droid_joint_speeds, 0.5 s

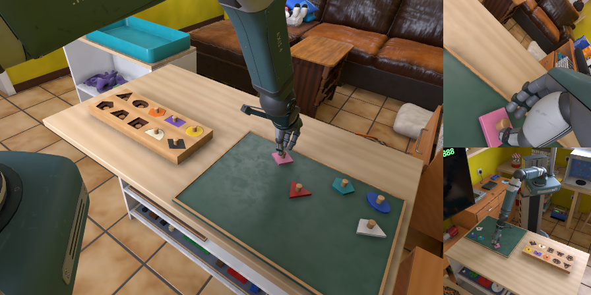R joints 56 67 84 -7 -5, 427 -530 52, -4 -3 -100, 61 -79 0, 24, tips 15 28 124, 24 66 126, 7 66 125. Torso joints 729. Base. Camera -133 -208 559, 74 -18 -64, -20 -98 5

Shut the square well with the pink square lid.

[0.00, 0.08, -0.05, -0.02, 0.00, 0.90, 0.000, 0.015, 0.000, -0.002, -0.020, -0.002, 0.000, -0.014, 0.000, 0.000, 0.000, 0.000, 0.000]
